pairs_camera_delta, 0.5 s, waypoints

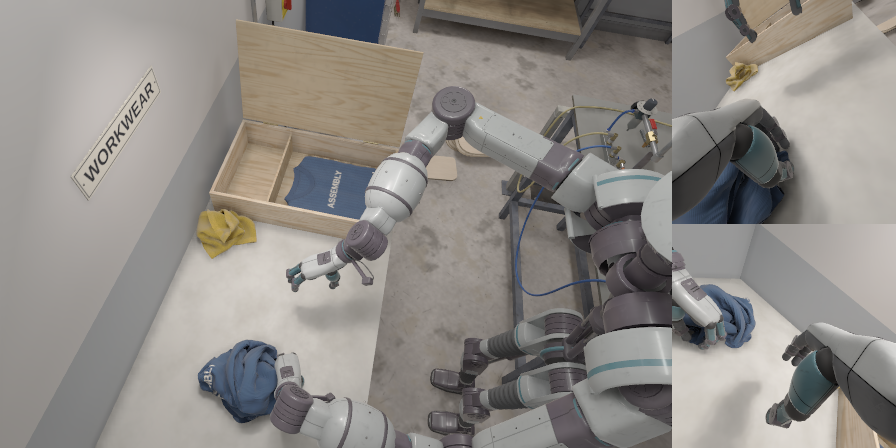R -64 179 1225, -14 55 83, -99 -2 -16, 89, tips 21 3 154, 30 113 155, 6 113 155. L -129 454 1219, -6 54 84, 29 81 -51, 25, tips 22 -38 152, 30 -82 154, 6 -84 154. Base. Camera 2146, 6 -54 -84

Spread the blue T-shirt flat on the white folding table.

R: position x=-1 y=+0 z=-1 grip=+1 thumb thumb_x=+0 thumb_y=+0 thumb_z=+0 index index_x=+0 index_y=+0 index_z=+0 middle middle_x=+0 middle_y=+0 middle_z=+0 | L: position x=+0 y=+2 z=+3 rotation rx=-0.3 ry=+0.1 rz=+0.0 grip=-25 thumb thumb_x=+3 thumb_y=-31 thumb_z=-11 index index_x=-1 index_y=+23 index_z=-7 middle middle_x=+0 middle_y=+12 middle_z=-3 | base forward=+0 left=+0 turn_left=+0.0
